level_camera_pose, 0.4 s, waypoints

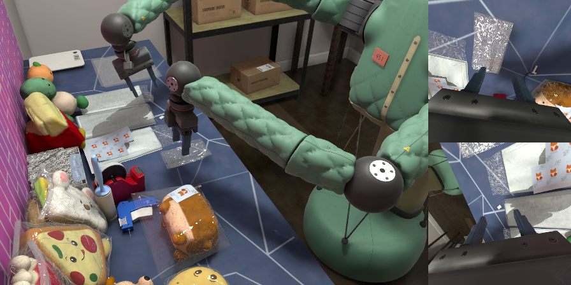R -219 592 1030, 25 96 11, -88 27 -39, 60. L -96 657 826, -9 100 -1, 44 3 -90, 59. Camera 1488, 0 62 79, 100 0 0
R445648508525596511412527461060 L476664456491600499544503410059

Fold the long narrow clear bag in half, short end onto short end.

R445648508526596511412528462060 L492655446491600499545503411068
